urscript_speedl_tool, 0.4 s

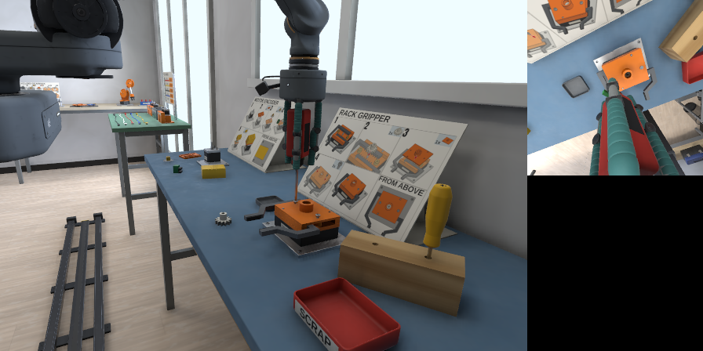R 84 178 730, 0 100 1, 70 1 -71, 47. Base. Camera 1199, 0 29 96, 100 -2 0

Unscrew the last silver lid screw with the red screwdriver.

speedl(in_tool([0.002, -0.002, -0.002, 0.00, 0.00, 0.00]), a=5)
rq_move(187)
set_base([0.000, 0.000, 0.000])
